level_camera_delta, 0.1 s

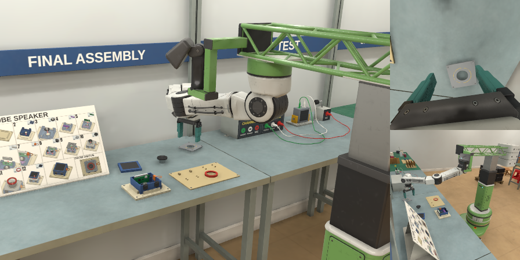R -12 659 1878, 0 100 -1, -81 1 59, 94. Base. Camera 732, 1 31 95, 100 -3 0

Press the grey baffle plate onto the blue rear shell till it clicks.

R506512533501498501500 B500500500
